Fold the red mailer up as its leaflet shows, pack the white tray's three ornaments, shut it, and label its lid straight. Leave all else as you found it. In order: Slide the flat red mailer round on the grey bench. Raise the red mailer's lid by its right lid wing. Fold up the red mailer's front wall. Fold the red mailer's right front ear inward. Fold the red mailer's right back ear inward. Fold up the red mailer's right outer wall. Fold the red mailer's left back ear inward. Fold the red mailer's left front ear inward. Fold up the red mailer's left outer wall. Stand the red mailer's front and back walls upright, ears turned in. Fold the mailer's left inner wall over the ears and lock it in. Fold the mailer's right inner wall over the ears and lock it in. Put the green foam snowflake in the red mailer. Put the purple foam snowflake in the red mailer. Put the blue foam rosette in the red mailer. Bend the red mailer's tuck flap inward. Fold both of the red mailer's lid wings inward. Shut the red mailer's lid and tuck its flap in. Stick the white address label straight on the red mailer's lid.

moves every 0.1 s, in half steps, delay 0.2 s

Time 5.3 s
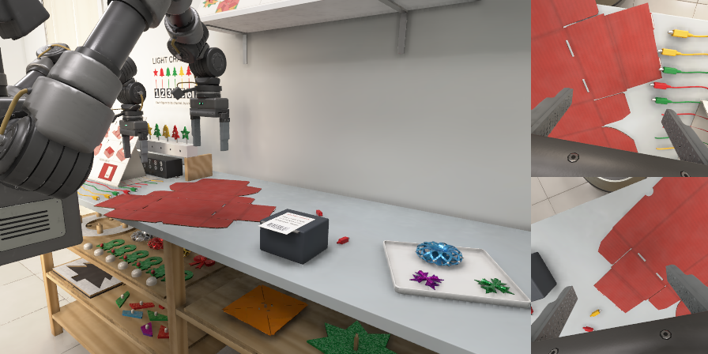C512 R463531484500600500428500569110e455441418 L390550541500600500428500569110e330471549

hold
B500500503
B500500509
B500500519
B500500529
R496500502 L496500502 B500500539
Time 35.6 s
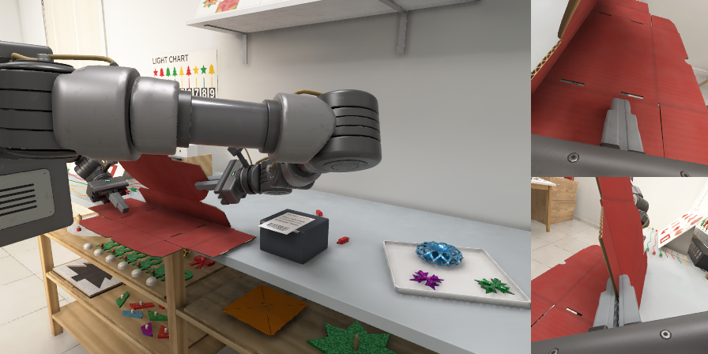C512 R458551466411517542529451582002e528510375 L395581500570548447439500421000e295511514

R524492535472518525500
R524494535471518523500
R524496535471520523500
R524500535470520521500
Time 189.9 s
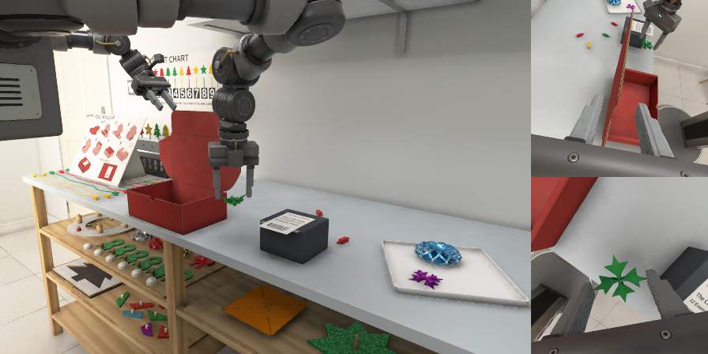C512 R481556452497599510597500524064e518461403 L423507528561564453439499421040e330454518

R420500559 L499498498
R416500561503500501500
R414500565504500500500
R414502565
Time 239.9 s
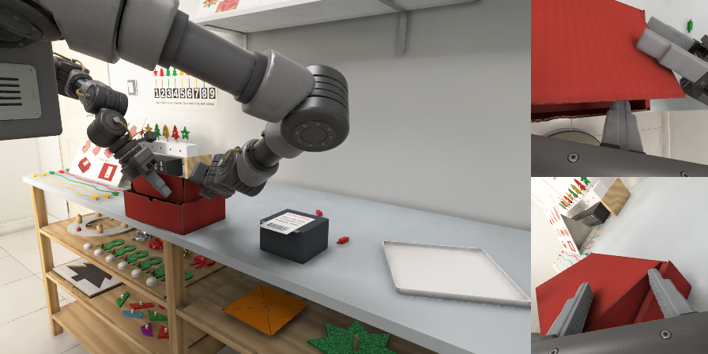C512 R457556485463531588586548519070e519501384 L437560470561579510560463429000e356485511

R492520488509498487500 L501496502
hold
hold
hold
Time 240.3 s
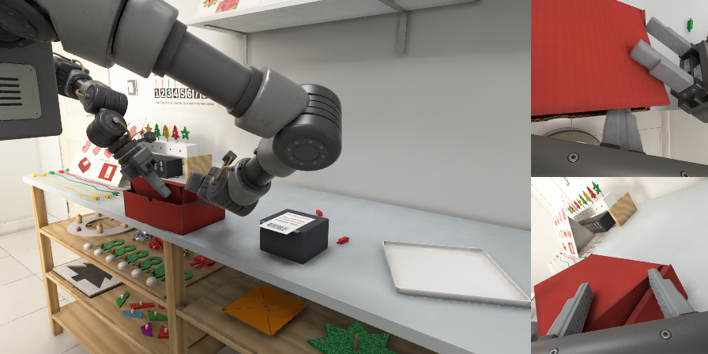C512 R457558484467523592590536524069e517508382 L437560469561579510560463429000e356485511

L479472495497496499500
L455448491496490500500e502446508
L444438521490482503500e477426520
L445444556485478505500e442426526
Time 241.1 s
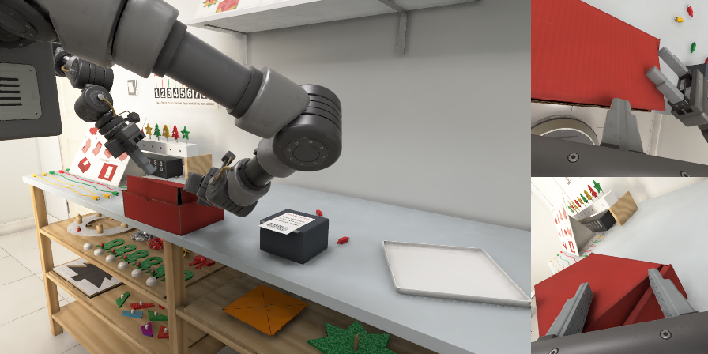C512 R456558483466523591590535524070e517508382 L424547479556582511571458444000e346470516

L509548513
R499510494494498501500 L498552496
R502488486490498503500 L493554490
R503464474486496507500e529450486 L494552492
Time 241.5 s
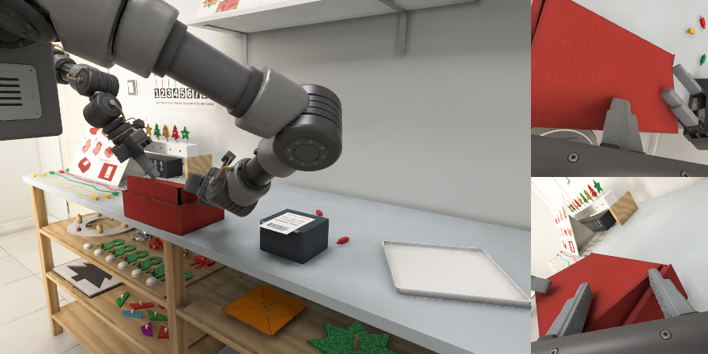C512 R456558483466523591590535525070e517508382 L424553486555583510573458447000e340474517

R506440472485496510500 L496534496
R507442474487496509500 L498516496
R505462482492498506500 L500508500
R501486493 L500508500
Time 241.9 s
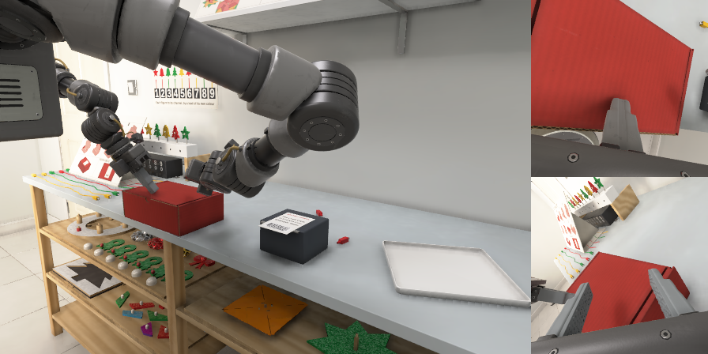C512 R457550478463530588588542523070e521500379 L423562484556582511573457447000e339483516

hold
hold
hold
hold
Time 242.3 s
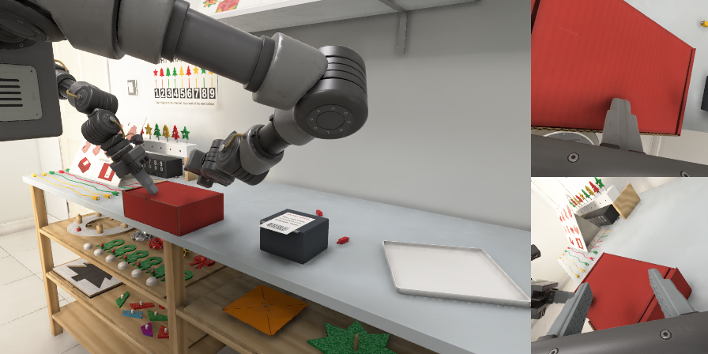C512 R457547477462531587587544523070e523496377 L424563484556582511573457447000e338484516

hold
R518466473499502503500 L500472504501508497528
R535438449498504505490 L498448510504518494500e471460510
R543442434495512513500 L499448512509526491500
R541466429492520524500 L500466513510532488500
R539486434490524529500 L500482518509534487500
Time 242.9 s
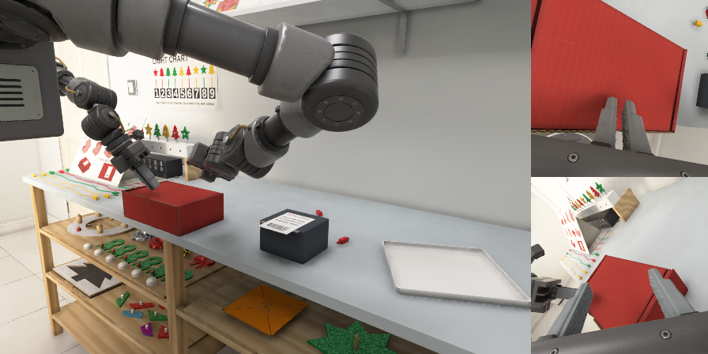C512 R461541472462531587586546521070e526491370 L423558486558581508569457443016e336480517

R536494442490526529500e503490429 L499486521509534487500
R534498443489526528500 L498488519509534487500
R535498440489526528500 L500488518511534486500
R534500438490524529500 L499488516511534486500
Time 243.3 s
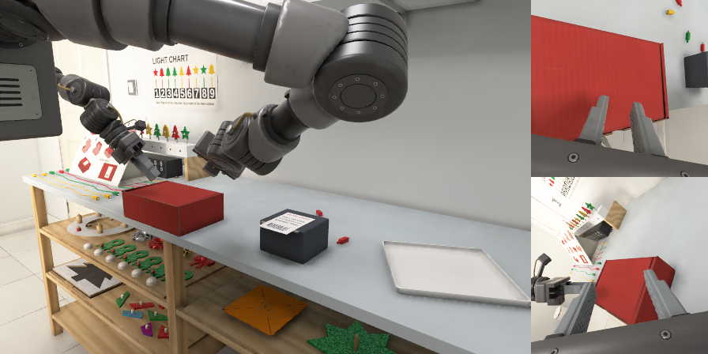C512 R468536459470530590580560507060e528488353 L423553488564577501553456427028e325480518

R533500441490524529500 L496486515510534488500
R536502442490526529500 L497488517510536488500
R537502444489526528500 L498488519510536488500
R537504444489524528500 L497490517509534487500
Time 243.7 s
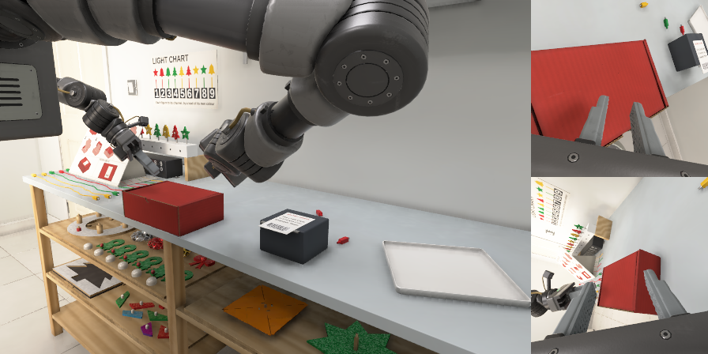C512 R476536446481533593563576486060e527485339 L423550492570570488526459413028e317480517

R538506446490524529500 L497488517509534487500
R538508446490526529500 L495490516510534488500
R539508447489526528500 L496488515510534488500
R540510449491524527500 L496490515510534488500e508484503
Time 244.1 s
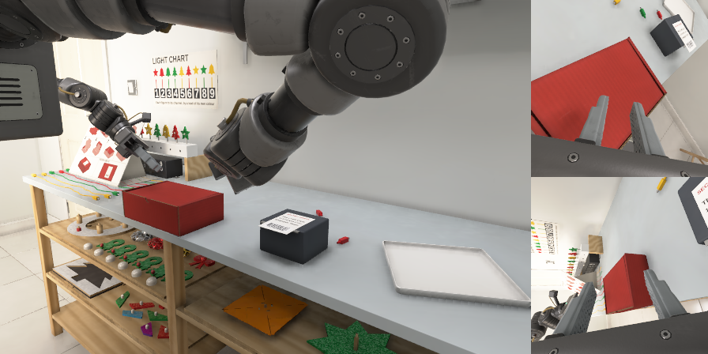C512 R484536434491537593541586470060e524480325 L422548496572565474499464407028e314479517

R541510448489524528500 L497488517509534487500e513482503
R541512448489526528500 L495488518509534487500
R542512450489526528500 L493490517510534488500
R541516451489524528500 L493490517510534488500
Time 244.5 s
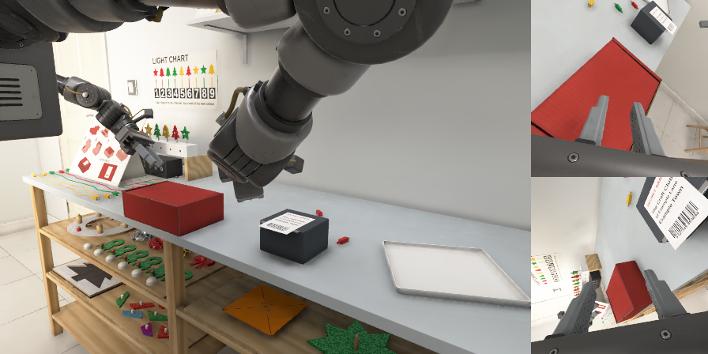C512 R492538423500543590517589458060e520474314 L422545499569561461473472408028e315476518

R542516450490524529500e472476456 L495490516510534488500
R542516450490526529500e472478456 L495490518510534488500
R542514450489526528500e473478458 L495488518510534488500
R541516448489524528500 L493490517510534488500
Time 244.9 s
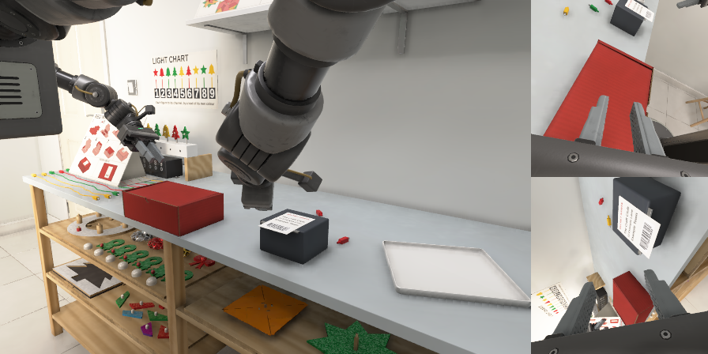C512 R501541412506550586490586451060e515468305 L420543503563558449449482416028e320473518

R539516452491524527500 L493492517510534488500
R523510471493516517500 L493492517510534488500
L495490516510532488500
R502500499 L496494511505520493500
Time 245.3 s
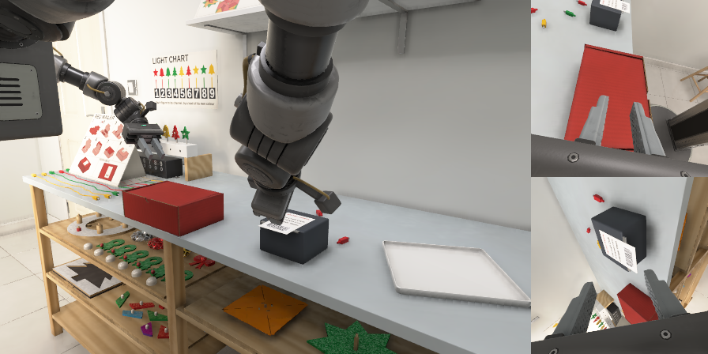C512 R509544403510557582467579449060e510464298 L419541506556557440431492428028e328469519

hold
L498500501500502500500
hold
L500500500
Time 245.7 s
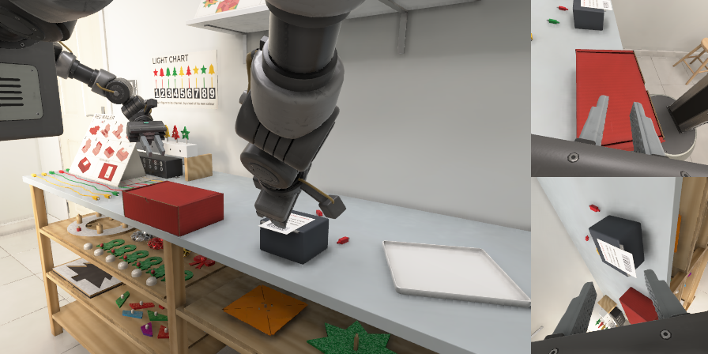C512 R511545400511559580460576449060e509463297 L418540509548557433419500442028e334467518

hold
hold
L499500498
L498498496
hold
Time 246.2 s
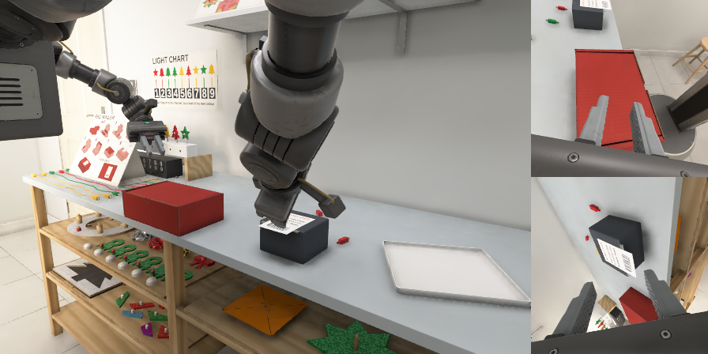C512 R511545400511559580460576449060e509463297 L418540509548557433418500442028e334467518

hold
hold
R481524520513498491465
R464546540527498482500 L498500501
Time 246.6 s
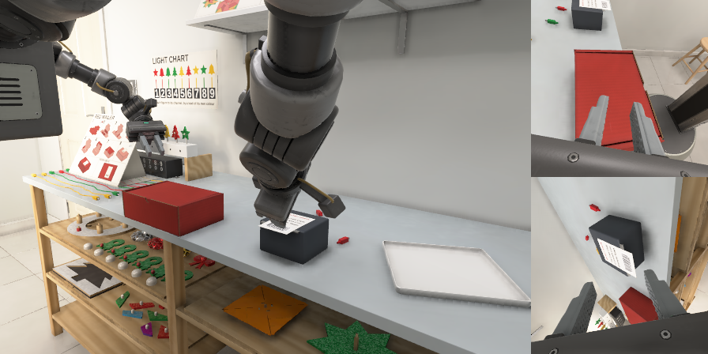C512 R511545400511559580461576449060e509463297 L418539509548557433418500442028e334466518

R459558547531498478500
R462560545531500476500e546630620
R460560546531500476500e513648598
R463560547530500479500e486650576
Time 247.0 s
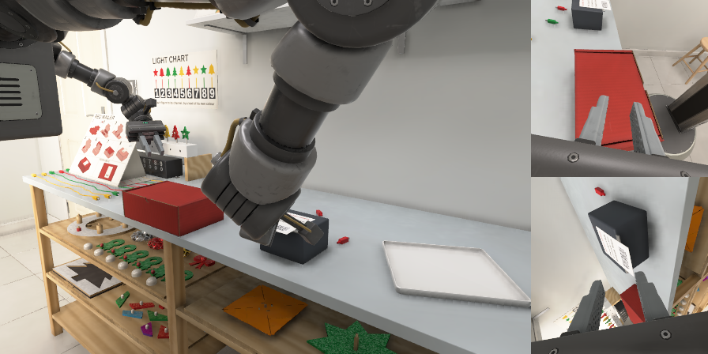C512 R504554408515543589471588462032e519475312 L418539509548557433418500442028e333466518

R490542556522502485500e484602554
R518526560512502492500e492552538
R528514548
R522508531
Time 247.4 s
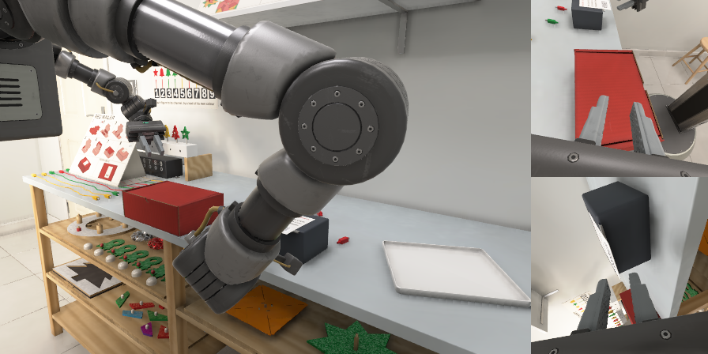C512 R500564419520524595483596479025e519501328 L418539509548557433418500442028e333467518

R517502521
R512500516
R507500510
hold
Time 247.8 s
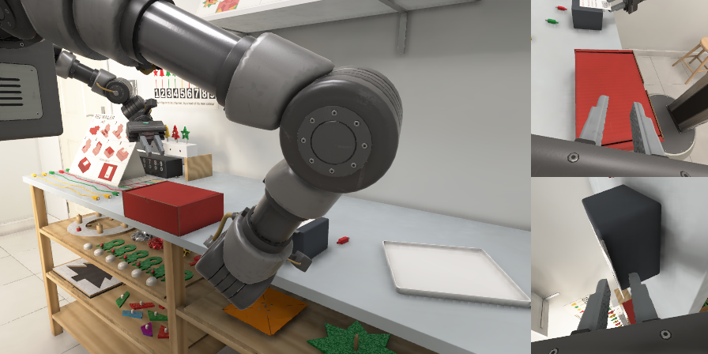C512 R505565426520523595484597480025e519503332 L418539509548557433418500442028e334466518

hold
R500500500500500500475
hold
hold
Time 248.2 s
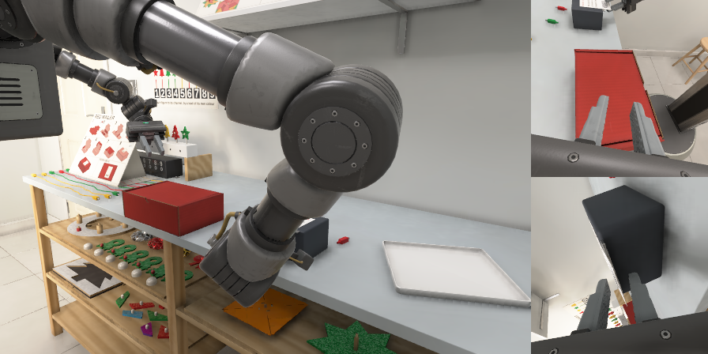C512 R505566427520524595484597480025e519503333 L418539509548557433418500442028e334466518

hold
hold
hold
hold
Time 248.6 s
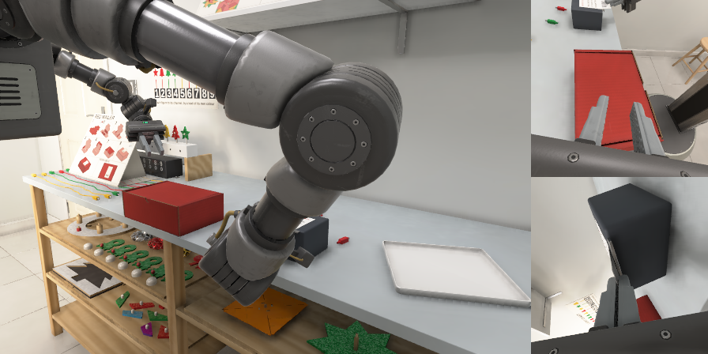C512 R506564427520522595485597481000e519503332 L418539509548557433418500442028e334466518

R499514498495500503500
hold
hold
hold
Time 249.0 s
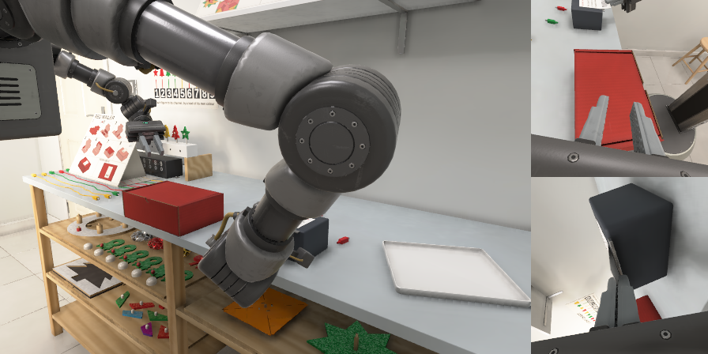C512 R506564427521521596485597482000e519503333 L418539509548557433418500442028e334466518

hold
R499510498
R496496496488500508500
R493476490482500513500
R488450484478500518500
R487432482474500520500
R492424493470498521500
